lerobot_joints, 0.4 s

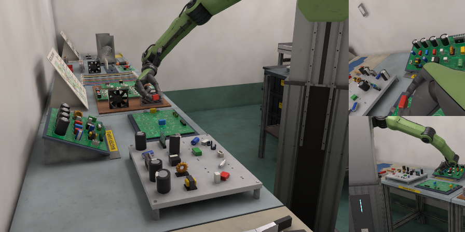R joints -43 64 47 65 121, 224 -560 96, 32 75 -58, 89 -44 -8, 11, tips 15 28 124, 15 64 126, 7 45 63, -10 43 56. Torso joints 814. Base. Camera 1203 67 414, -83 -46 -33, -48 88 -2
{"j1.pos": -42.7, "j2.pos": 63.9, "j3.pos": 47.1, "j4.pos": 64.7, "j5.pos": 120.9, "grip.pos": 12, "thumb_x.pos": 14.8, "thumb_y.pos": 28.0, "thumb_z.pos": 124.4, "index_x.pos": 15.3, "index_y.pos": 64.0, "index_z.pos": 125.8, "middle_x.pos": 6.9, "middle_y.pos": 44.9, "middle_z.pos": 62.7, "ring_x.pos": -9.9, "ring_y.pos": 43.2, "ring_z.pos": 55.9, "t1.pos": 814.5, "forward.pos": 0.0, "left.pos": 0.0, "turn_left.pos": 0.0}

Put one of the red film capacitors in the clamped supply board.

{"j1.pos": -42.7, "j2.pos": 64.1, "j3.pos": 47.5, "j4.pos": 64.4, "j5.pos": 121.0, "grip.pos": 0, "thumb_x.pos": 17.8, "thumb_y.pos": 48.0, "thumb_z.pos": 118.4, "index_x.pos": 19.0, "index_y.pos": 43.5, "index_z.pos": 118.4, "middle_x.pos": 6.8, "middle_y.pos": 44.9, "middle_z.pos": 62.6, "ring_x.pos": -9.9, "ring_y.pos": 43.3, "ring_z.pos": 55.9, "t1.pos": 814.5, "forward.pos": 0.0, "left.pos": 0.0, "turn_left.pos": -5.8}
